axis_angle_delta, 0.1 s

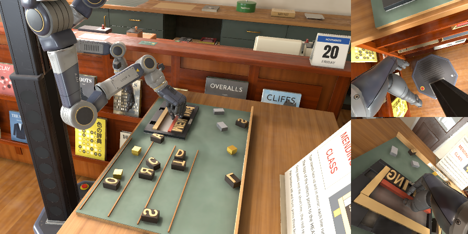R 446 -47 36, 4 -3 -100, 98 -20 4, 2, tips 16 35 124, 16 58 126, 7 45 63, -10 43 56, -22 42 51. L 164 126 -9, -52 -22 -82, -84 -3 54, 96, tips 15 12 123, 21 -106 124, 4 -106 125, -13 -107 122, -28 -104 102. Base. Camera 492 -1079 645, -4 86 -51, 100 6 3

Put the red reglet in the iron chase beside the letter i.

right position: 0.0 0.0 0.0; gripper: 0.4; thumb: 0.0 -0.2 0.0; index: 0.0 0.2 0.0; middle: 0.0 0.0 0.0; ring: 0.0 0.0 0.0; little: 0.0 0.0 0.0
base: 0.0 0.0 0.0
